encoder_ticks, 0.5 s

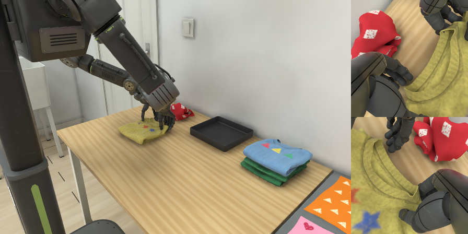R joints 31 16 -70 74 25 -53 40, 448 -11 783, -26 -1 -97, 90 36 -25, 1, tips 15 37 102, 15 53 106, 4 49 105, -11 45 103, -23 46 92. L joints 32 31 -72 81 28 -44 41, 461 102 787, -18 -2 -98, -93 34 16, 56, tips 13 -5 105, 18 -74 106, 3 -74 105, -10 -74 102, -23 -75 91. Torso joints 871. Base. Camera -183 -818 1311, 60 68 -42, 75 -66 -1
2405,2233,1256,2889,2333,1441,2506,1,15,37,102,15,53,106,4,49,105,-11,45,103,-23,46,92,2408,2400,1234,2973,2365,1549,2518,56,13,-5,105,18,-74,106,3,-74,105,-10,-74,102,-23,-75,91,871,0,0,2048

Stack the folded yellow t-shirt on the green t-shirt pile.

2404,2232,1256,2889,2332,1440,2507,0,16,59,90,16,34,99,3,42,102,-11,44,102,-23,46,92,2418,2394,1239,2972,2362,1545,2516,56,13,-5,105,18,-74,106,3,-74,105,-10,-74,102,-23,-76,91,871,0,0,2048
